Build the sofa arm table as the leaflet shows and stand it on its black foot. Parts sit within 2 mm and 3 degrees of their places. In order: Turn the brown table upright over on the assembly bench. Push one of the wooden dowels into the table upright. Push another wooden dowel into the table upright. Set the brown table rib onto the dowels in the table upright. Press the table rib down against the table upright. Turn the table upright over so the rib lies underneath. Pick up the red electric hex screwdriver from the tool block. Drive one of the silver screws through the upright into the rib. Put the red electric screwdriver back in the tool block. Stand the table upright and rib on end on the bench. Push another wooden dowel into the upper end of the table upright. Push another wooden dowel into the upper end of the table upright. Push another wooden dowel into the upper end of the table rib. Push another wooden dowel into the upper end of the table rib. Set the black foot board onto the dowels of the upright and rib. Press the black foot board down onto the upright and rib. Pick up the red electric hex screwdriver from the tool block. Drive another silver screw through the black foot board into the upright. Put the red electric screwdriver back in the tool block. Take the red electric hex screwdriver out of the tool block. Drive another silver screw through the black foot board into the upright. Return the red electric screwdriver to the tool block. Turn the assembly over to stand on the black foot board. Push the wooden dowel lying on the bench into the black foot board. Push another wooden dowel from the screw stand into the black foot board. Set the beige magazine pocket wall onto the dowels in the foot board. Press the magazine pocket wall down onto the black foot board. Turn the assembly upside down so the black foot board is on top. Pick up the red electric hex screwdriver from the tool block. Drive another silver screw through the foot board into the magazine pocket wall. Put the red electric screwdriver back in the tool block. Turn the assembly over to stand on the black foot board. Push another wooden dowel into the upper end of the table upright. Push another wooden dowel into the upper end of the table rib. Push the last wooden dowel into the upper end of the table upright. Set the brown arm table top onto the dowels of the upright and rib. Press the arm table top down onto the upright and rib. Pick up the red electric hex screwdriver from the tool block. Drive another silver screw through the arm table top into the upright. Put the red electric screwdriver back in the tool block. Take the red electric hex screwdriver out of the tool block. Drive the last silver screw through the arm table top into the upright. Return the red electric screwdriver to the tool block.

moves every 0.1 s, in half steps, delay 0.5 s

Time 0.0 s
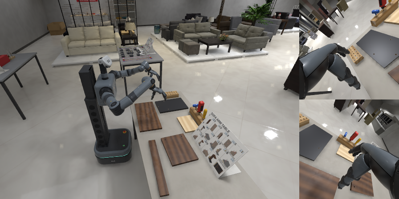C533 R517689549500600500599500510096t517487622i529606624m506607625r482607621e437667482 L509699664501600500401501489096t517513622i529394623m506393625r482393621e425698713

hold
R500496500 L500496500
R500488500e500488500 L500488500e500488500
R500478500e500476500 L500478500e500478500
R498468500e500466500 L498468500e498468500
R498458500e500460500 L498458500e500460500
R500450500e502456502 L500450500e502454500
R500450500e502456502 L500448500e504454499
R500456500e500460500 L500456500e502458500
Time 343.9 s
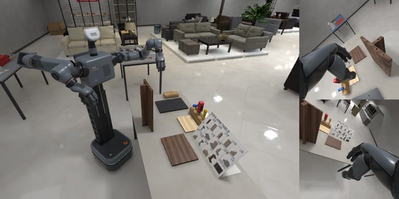C533 R419624441500600500600500498045t517516624i526578624m506578624r485578621e315574479 L518624578500600500468500595045t517484623i526422624m506422625r485422621e471623665

B499502551
R497500499 B499502544
B499502537
L499498498 B498502529
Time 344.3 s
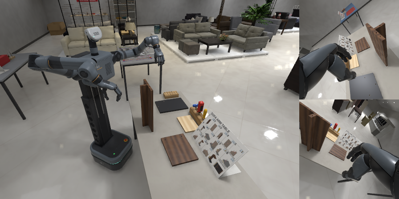C533 R444624453500600500599500516045t517516624i526578624m506578624r485578621e332574472 L516624606500600500450500587045t517484623i526422624m506422625r485422621e456623681

R499500498 B498502521
B498502514
R497500497 L499500496 B498502507
hold
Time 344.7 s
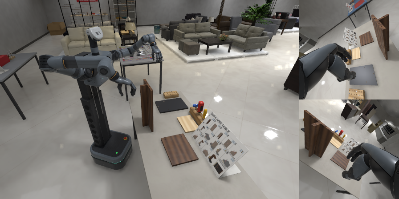C533 R463624466500600500595500531045t517516624i526578624m506578624r485578621e351573467 L511624628500600500438500578045t517484623i526422624m506422625r485422621e439623693

hold
hold
hold
B500500500
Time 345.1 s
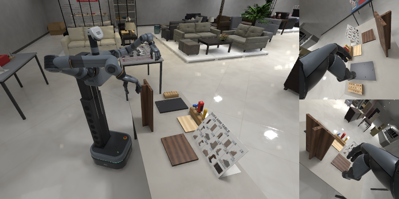C533 R469624471500600500593500537045t517516624i526578624m506578624r485578621e359573467 L508624636500600500433500575045t517484623i526422624m506422625r485422621e431623698

R500506500e500506500 L500506500e500506500
R500518500e500518500 L500520500e500520500
R500534500e500532500 L500534500e500534500
R500544500e500540500 L500542500e498542501
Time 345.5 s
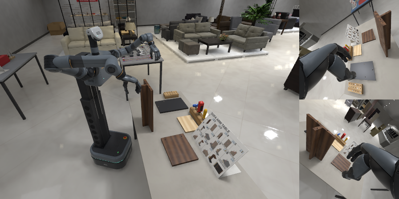C533 R469624471500600500593500537045t517516624i526578624m506578624r485578621e359573467 L508624636500600500433500575045t517484623i526422624m506422625r485422621e431623698

R500550500e500542500 L500548500e498546501
R500548500e500542500 L500548500e498546501
R500542500e500542500 L500542500e500542500
R500540500e500542500 L500542500e500540500
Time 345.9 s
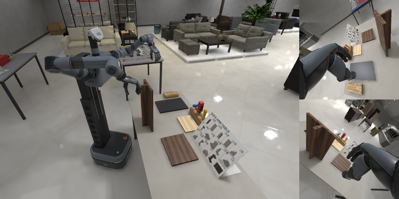C533 R469627471500600500593500537045t517516624i526578624m506578624r485578621e359575467 L508627636500600500433500575045t517484623i526422624m506422625r485422621e431625698

R498540501e500542500 L500540500e500542500
R498542501e500540500 L500540500e500542500
R500540500e500540500 L500538500e500540500
R500540500e500540500 L500540500e500540500
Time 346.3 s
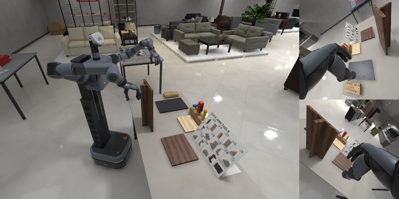C533 R469638471500600500593500537045t517516624i526578624m506578624r485578621e359584467 L508638636500600500433500575045t517484623i526422624m506422625r485422621e431635698

R500536500e500540500 L500538500e500538500
R500534500e500540500 L500536500e500536500
R500528500e500540500 L500528500e504532499
R500516500e500526500 L498514501e504520499
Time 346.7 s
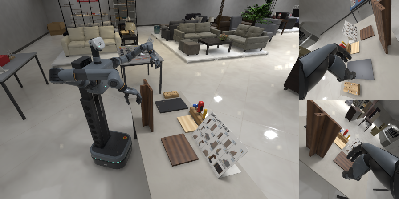C533 R469647471500600500593500537045t517516624i526578624m506578624r485578621e359593467 L508647636500600500433500575045t517484623i526422624m506422625r485422621e431644698

hold
hold
hold
hold
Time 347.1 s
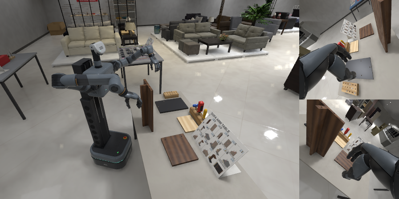C533 R469656471500600500593500537045t517516624i526578624m506578624r485578621e359604467 L508656636500600500433500575045t517484623i526422624m506422625r485422621e431654698

hold
E510491
E535471
E568446
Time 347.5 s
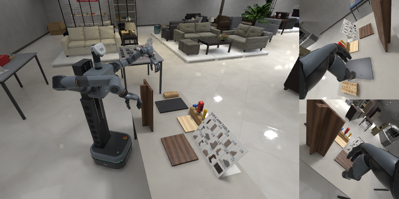C533 R469656471500600500593500537045t517516624i526578624m506578624r485578621e359605467 L508656636500600500433500575045t517484623i526422624m506422625r485422621e431655698

E594426
E602419
E589429
E559453
hold
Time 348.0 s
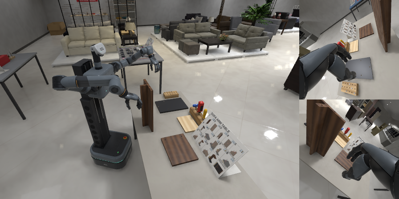C533 R469656471500600500593500537045t517516624i526578624m506578624r485578621e359605467 L508656636500600500433500575045t517484623i526422624m506422625r485422621e431655698

hold
hold
hold
hold
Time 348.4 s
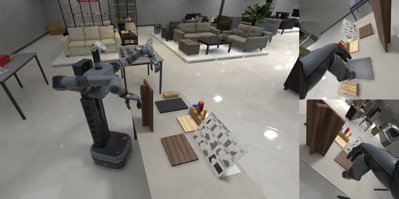C533 R469656471500600500593500537045t517516624i526578624m506578624r485578621e359605467 L508656636500600500433500575045t517484623i526422624m506422625r485422621e431655698

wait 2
Lt500503501i500497501m500503499
Lt500511502i501488502m500517490r501511496
Lt500521501i502479501m500531471r502530480
Lt500524498i502478498m500530461r502536460
Lt500518497i501485497m500515465r501524455
Lm500505478r500510469
